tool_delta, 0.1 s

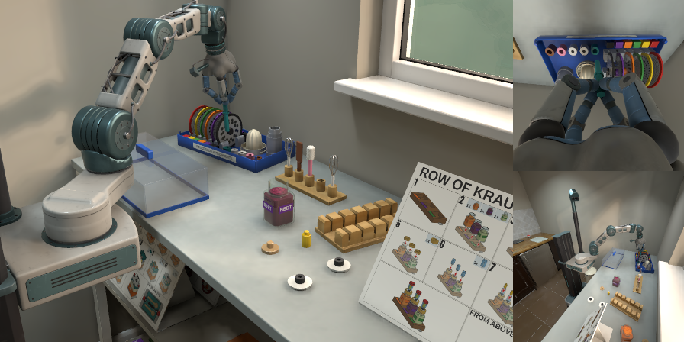R -102 504 1772, 12 97 23, -4 -22 97, 8, tips 0 -11 156, 16 0 157, 0 16 157, -12 0 156. Base. Camera 701, 0 39 92, 100 1 0

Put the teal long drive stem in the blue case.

R500500500500500500492t500519488i472501482m500470481r523502485 B500500500
